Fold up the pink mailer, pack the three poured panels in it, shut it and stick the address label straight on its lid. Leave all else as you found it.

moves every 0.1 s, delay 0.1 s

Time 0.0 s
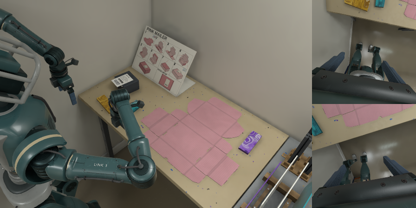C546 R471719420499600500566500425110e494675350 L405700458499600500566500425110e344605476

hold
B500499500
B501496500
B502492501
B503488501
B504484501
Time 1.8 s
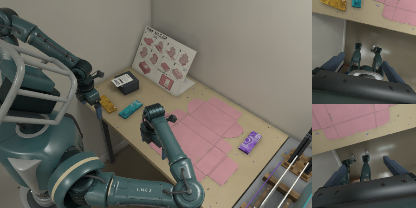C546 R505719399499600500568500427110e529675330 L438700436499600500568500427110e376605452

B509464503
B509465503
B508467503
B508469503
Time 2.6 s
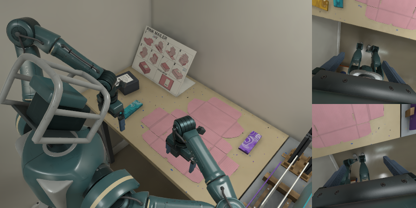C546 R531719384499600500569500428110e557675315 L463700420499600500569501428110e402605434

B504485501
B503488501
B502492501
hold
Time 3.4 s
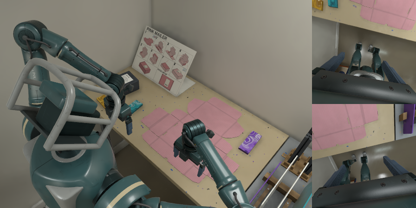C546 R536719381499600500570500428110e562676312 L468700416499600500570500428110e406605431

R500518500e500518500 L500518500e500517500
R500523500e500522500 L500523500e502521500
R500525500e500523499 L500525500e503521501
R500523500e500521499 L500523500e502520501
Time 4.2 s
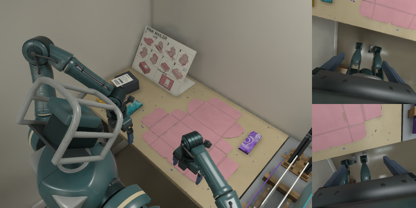C546 R536737381499600500570500428110e562693312 L468718416499600500570500428110e407622431

hold
hold
hold
hold
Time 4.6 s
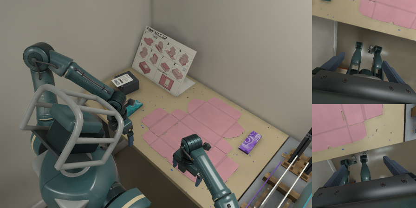C546 R536739381499600500570500428110e562695312 L469720416500600500570500428110e406625431

hold
R505501502500500500460 L503503509500500500460e503505511
R511502504500500500460 L508507520500500500460e506511525
R521504508501500501460 L514512534499500499460e508522542
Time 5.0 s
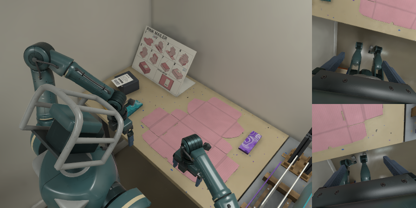C546 R538739381499600500570500428102e562695312 L470721419499600500570500428100e408627436

R531504512501500501462 L519516545499500499464e508534554
R537505514 L520518551e507542555
R539506515501500501500 L521519553500499499500e505547550
R539506515 L521519552e503549544
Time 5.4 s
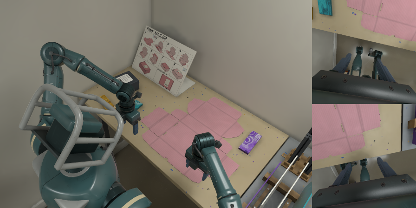C546 R552741386498600501570502428066e563697314 L478728438500600498569498428064e411645460

R540506514501500500500 L520519552500500499500e503551538
R540505515501500500500 L520518553500500499500e506542526
R540505515502500500500 L520518553500499499500e510529515
R540505515502500500500 L521518552500500499500e514525511
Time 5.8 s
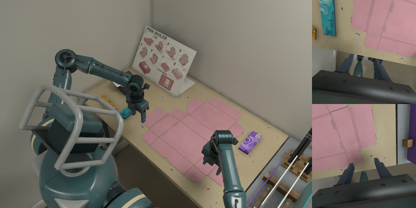C546 R570744393496600502570504428060e563698319 L487736461502600497569496428060e414663472

R539506515501501500500 L521518552500500499500e516528510
R537511514501501501500 L520518552500500499500
R533517513 L519520549
R521526508 L516529538500501499500
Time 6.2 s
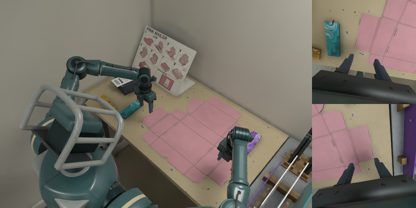C546 R585747398495600504569506428060e563698327 L496743481503600495570494429060e420672474

R508532504 L512539526
R502526501501500499500 L506535513e512519501
R500516501 L503525504e506510500
R500507500 L502512500
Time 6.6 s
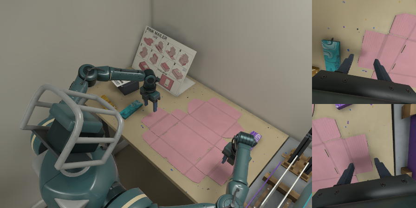C546 R591759400495600505569507428060e562704330 L501759493504600495569494428060e429684475

L501504499
hold
hold
hold
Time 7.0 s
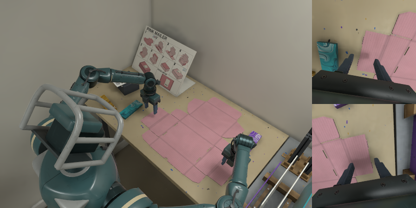C546 R591760400495600505569507428060e562704330 L501761493504600495569494428060e429684475

hold
R500505500 L501504500
R500511500 L502510499
R500519501 L503517498
R500523501 L504521498
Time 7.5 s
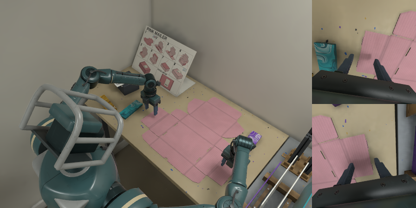C546 R591765400495600505569507428060e562706331 L502765493504600495569493428060e430686475

R499520501 L503519498
R499514501 L501512499
R500508500 L499507500
R500505499 L500504500
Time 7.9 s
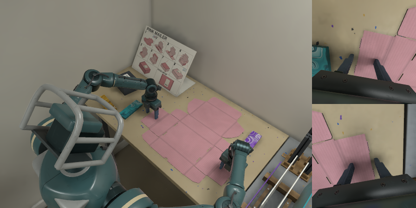C546 R590771401496600505569507428059e561708331 L503770492505600495569493428060e431689475

L500505500
hold
hold
R498503502 L502503498
R495502505 L505501495
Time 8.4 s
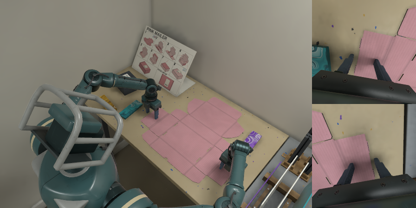C546 R590771401496600505569506428060e561709332 L503770492504600496569494428060e432690475

R493502508 L508501492
R491502508 L507501492e506498498
R488501506 L500501496e498497500
R485501504 L491501498e490496503
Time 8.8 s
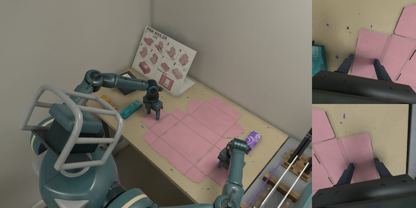C546 R588771403496600504569505428061e561709333 L505770490504600496569494428061e433689475

R479501505 L485501499499500499500
R477501506 L482501500
R478501505 L483501500
R481501505 L487500499
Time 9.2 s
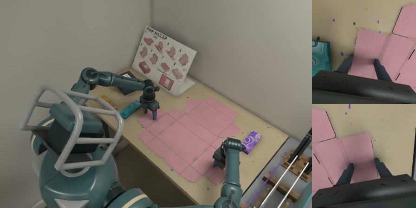C546 R582771403497600504569505428062e561709331 L498770491504600496569494428061e426687477

R487498504 L493498498
R492495504 L499494498
R496490504 L503489497
R495486505 L504486495
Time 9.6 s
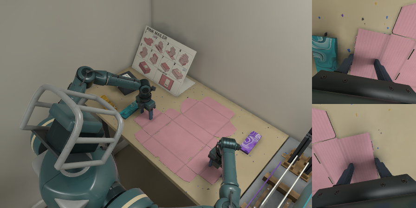C546 R578770404497600504569505428062e561708330 L495769491504600496569494428062e423686477

R493483506 L506484494
R491482508 L508482492
R489480511 L510480489e504488497
R488480512 L512480488
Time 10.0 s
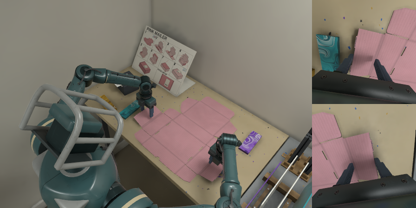C546 R577763405497600504569505428062e562705332 L496761490504600496569495428062e424682476

R486483514 L514483486
R485487515 L515488485
R483493517 L516494484
R483500518 L517500483
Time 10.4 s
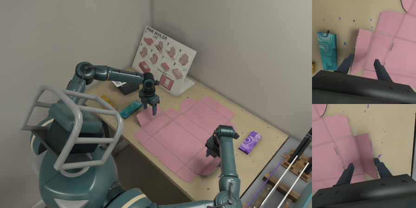C546 R572755410497600504569505428061e561702336 L501754484504600496569495428062e427678475

R487505513 L512505488
L506508494
hold
hold
